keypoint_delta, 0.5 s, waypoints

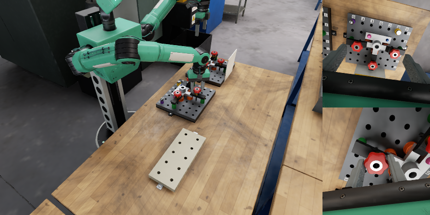R 173 717 923, 0 100 0, -100 0 -6, 44. L 232 538 1306, -1 100 0, 51 0 86, 110. Base. Camera 824, -3 67 74, 100 4 0

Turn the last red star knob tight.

R499499500472500455530500546 L500500500 B500500500
